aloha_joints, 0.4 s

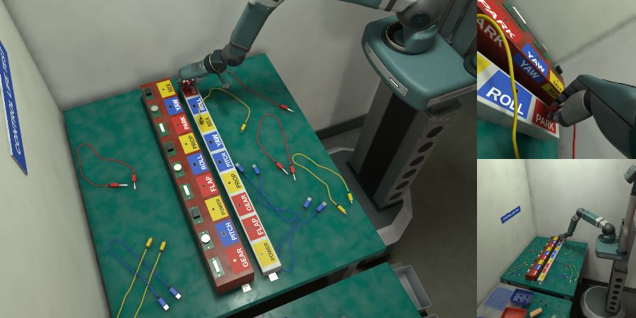R joints 31 71 88 -33 -18, 629 -342 59, 17 -33 -93, 93 -27 26, 1, tips 13 36 124, 16 60 126, 7 44 63. Torso joints 783. Base. Camera 879 729 1226, -21 -51 -83, -92 38 0
[0.547, 1.235, 1.534, -0.572, -0.321, 0.01, 0.013, 0.036, 0.124, 0.016, 0.060, 0.126, 0.007, 0.044, 0.063, 0.783, 0.000, 0.000, 0.000]

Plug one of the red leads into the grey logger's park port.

[0.548, 1.243, 1.525, -0.558, -0.290, 0.00, 0.016, 0.048, 0.120, 0.018, 0.046, 0.121, 0.007, 0.044, 0.064, 0.782, 0.000, 0.000, 0.000]
